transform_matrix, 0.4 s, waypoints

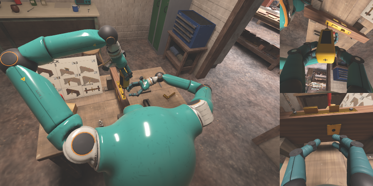R 414 -70 143, 2 90 -43, 100 -2 -1, 30, tips 0 -24 145, 12 23 147, -12 23 146. L 338 0 388, 9 -31 -94, 94 35 -2, 36, tips 0 26 145, 12 -28 147, -12 -26 146. Base. Camera -170 162 856, 58 -31 -75, -35 -93 11
right matrix: 0.017 1.000 0.019 0.414 0.429 -0.024 0.903 -0.070 0.903 -0.007 -0.430 0.143; gripper: 0.030; thumb: 0.000 -0.024 0.145; index: 0.012 0.023 0.147; middle: -0.012 0.023 0.146
left matrix: -0.334 0.938 0.091 0.338 0.884 0.346 -0.314 0.000 -0.326 -0.025 -0.945 0.388; gripper: 0.036; thumb: 0.000 0.026 0.145; index: 0.012 -0.028 0.147; middle: -0.012 -0.026 0.146
base: 0.000 0.000 0.000

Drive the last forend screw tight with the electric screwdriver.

right matrix: 0.017 1.000 0.019 0.415 0.429 -0.024 0.903 -0.070 0.903 -0.007 -0.430 0.143; middle: -0.012 0.023 0.147
left matrix: -0.334 0.939 0.088 0.339 0.887 0.344 -0.307 0.000 -0.319 -0.024 -0.948 0.380; gripper: 0.021; thumb: 0.000 0.002 0.136; index: 0.012 -0.007 0.141; middle: -0.012 -0.008 0.141
